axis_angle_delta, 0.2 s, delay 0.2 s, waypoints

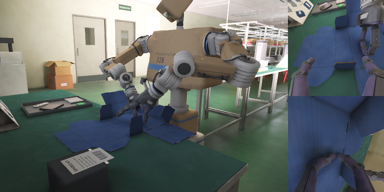R 342 69 821, 7 67 -74, -5 74 67, 4, tips 0 -10 145, 0 11 147. L 449 117 896, 14 -71 -69, -98 -3 -17, 126, tips 0 78 142, 0 -65 148. Base. Camera 949 749 1159, -65 -73 -23, -75 66 1

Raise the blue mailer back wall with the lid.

right position: -0.1 -0.2 -0.8; rotation: -0.85 0.38 -0.37 0.7; gripper: 2.2; thumb: 0.0 -1.9 0.5; index: 0.0 0.0 0.0
left position: -0.6 -0.9 0.8; rotation: -0.70 0.71 -0.06 18.1; thumb: 0.0 -0.3 0.3; index: 0.0 -0.8 -0.1
base: 0.0 -0.1 0.0
